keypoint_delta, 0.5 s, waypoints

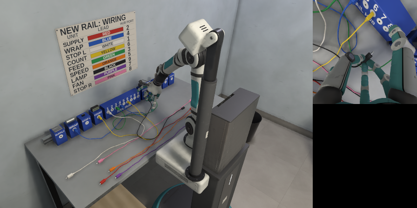R -47 869 1309, -37 91 16, 75 19 63, 9, tips 0 -12 146, 89 -29 145, 7 10 147, -7 10 146, -89 -29 145. Base. Camera 969, 0 57 82, 100 -1 0

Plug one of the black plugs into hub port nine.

R469531562503500510491498497t500508495i500500500m496493495r504494496l499500499 B500500500
